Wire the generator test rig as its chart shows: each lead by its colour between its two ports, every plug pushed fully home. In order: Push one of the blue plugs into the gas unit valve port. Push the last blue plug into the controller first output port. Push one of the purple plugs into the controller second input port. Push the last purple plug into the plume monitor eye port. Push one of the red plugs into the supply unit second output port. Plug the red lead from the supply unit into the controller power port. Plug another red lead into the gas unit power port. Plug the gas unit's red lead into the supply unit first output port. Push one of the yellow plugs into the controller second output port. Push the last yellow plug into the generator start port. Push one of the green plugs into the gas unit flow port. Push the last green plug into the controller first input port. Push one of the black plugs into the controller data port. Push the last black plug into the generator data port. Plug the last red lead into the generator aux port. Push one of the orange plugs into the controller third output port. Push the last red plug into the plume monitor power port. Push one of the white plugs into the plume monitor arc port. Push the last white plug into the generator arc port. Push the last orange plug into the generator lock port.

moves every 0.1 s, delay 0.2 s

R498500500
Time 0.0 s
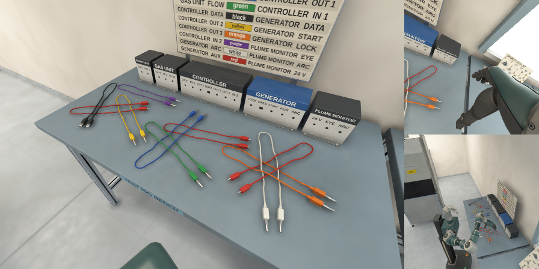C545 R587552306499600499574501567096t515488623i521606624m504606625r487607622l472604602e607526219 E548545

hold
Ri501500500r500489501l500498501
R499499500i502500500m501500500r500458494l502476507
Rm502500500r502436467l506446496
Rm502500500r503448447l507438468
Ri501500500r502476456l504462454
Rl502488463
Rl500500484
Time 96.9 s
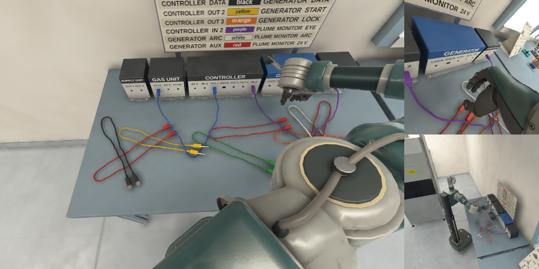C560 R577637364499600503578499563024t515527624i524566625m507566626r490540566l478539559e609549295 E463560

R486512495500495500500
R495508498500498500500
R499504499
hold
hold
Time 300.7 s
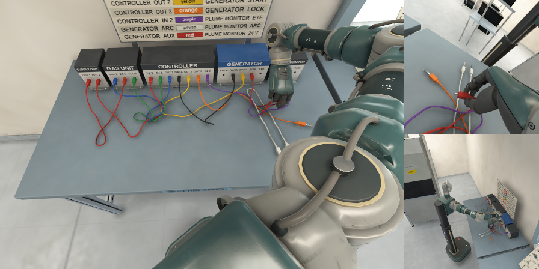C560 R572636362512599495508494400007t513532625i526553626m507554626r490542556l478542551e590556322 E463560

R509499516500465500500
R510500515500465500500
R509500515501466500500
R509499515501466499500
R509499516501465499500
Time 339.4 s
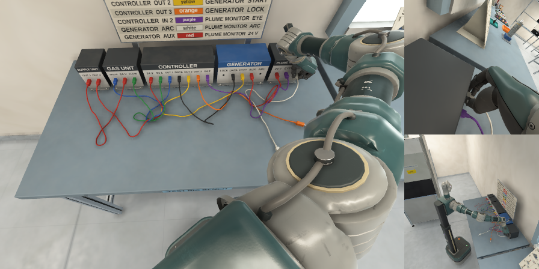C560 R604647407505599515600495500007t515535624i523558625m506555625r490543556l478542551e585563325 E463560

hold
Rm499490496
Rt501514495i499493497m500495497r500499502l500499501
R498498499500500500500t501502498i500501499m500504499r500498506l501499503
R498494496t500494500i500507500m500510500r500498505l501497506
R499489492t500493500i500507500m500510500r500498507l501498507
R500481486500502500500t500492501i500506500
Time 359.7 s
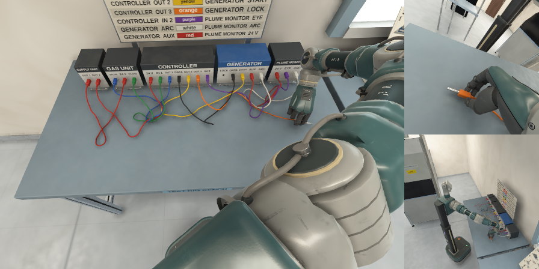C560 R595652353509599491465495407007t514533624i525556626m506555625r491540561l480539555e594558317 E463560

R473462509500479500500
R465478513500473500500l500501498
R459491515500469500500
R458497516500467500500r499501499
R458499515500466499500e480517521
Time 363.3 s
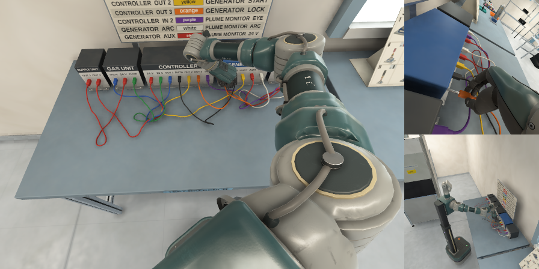C560 R525647394506599513599495487007t513533624i524555626m506555625r490543556l478542551e554573340 E463560

R499499502
hold
hold
hold
R500499503t504520493i497489496m500491496
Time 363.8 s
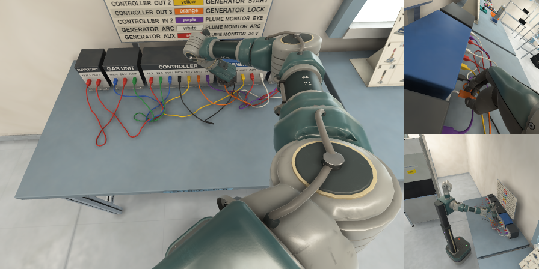C560 R525648396506599513599495487007t513533624i524556626m506555625r490543556l478542551e553573340 E463560

R499499508t504521493
R499499510
R499498510
R498499511
R498499512
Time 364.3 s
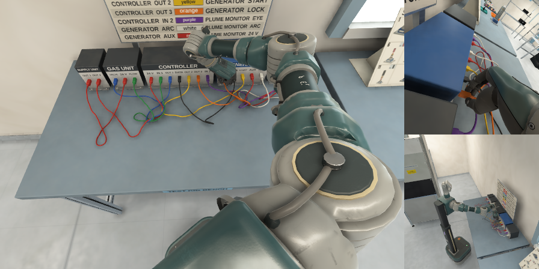C560 R525647400506599512599495487007t513534624i524556626m506556625r490543556l478542551e550573341 E463560

R498499514
R498499514
R498499509
R499499506
R499499501
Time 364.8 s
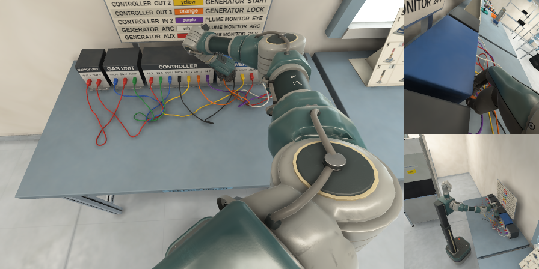C560 R525647405507599511599495486006t511535624i524556626m506557626r490543556l478542551e545574343 E463560

R500499496
R500500495
hold
R499499497
hold
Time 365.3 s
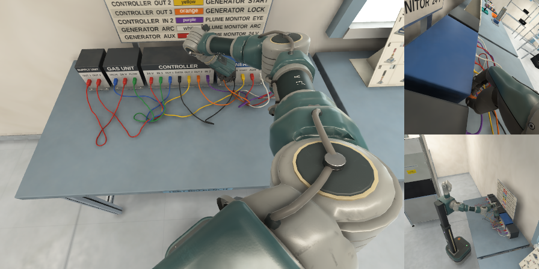C560 R525647403506599513599495487007t512535624i524556626m506556625r490543556l478542551e547573341 E463560

Ri497487495
Rt504514496i498492497m499494497r500499502l500499501
R499497498t503502499i499502499m500503499r500498506l501499503
R500492496t502494500i501511500m500509500r500499506l501498507
R500484492t502493500i500510500m500509500r500498508l501499504
R501470486t501492500i500507499m500507500
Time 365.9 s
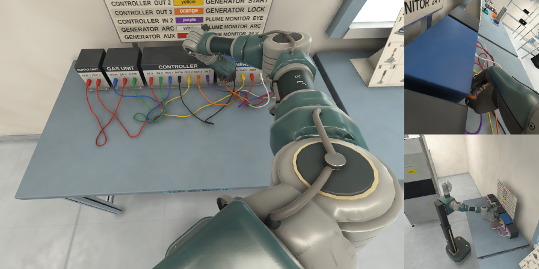C560 R525647402506599513599495487009t513534624i524559626m506558625r490542559l478541553e548573341 E463560

R502460479t501497500i499501499l500500502
R502463470
R502472461m500499500e526486494
R502484452m500499500e525485493
R502494445l500499501e524485492
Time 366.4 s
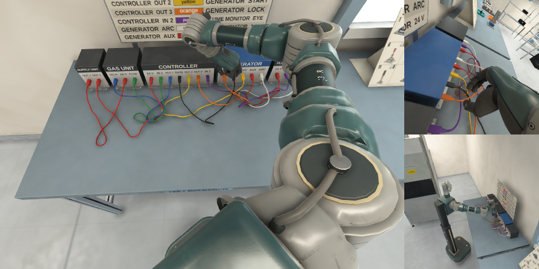C560 R525631392506599513599496487024t515527624i523566625m506567625r490540566l478540558e558566340 E463560

R503500440e523488491
R503501438
R503500438
R503500440l501500500e513497493
R502501446e510497495
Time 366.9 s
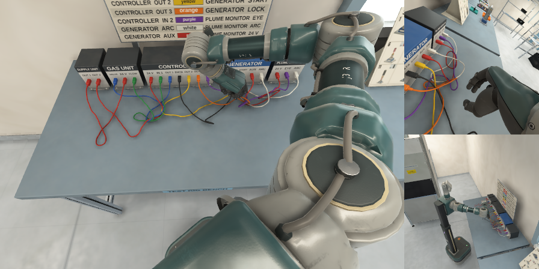C560 R527628362506599514599496487023t515527624i523566625m506566625r490540566l478539559e571560335 E463560

R501501454e507498497
R501501467e504500498
R501500480e502499499
R500500490
hold
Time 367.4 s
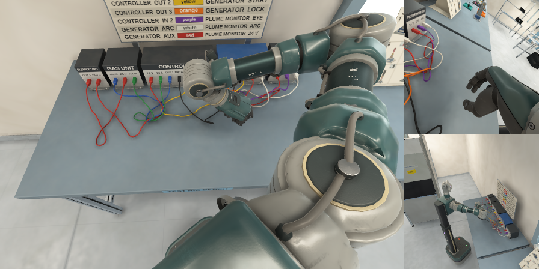C560 R528628339506599513599495487023t515527624i523566625m506566625r490540566l479539559e575559333 E463560

hold
hold
hold
hold
hold
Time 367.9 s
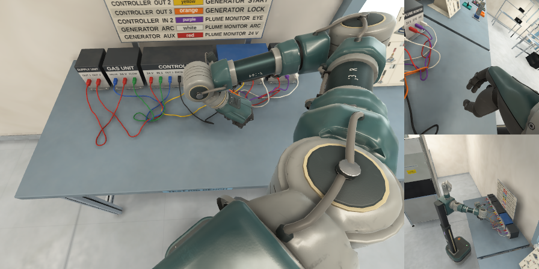C560 R528628338507599513599495487023t515527624i523566625m506566625r490540566l479539559e575559333 E463560

hold
hold
hold
hold
hold
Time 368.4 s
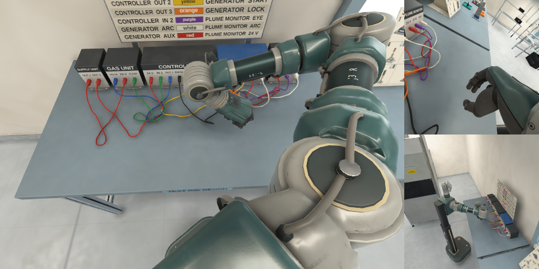C560 R528628338507599513599495487023t515527624i523566625m506566625r490540566l479539559e575559333 E463560

done
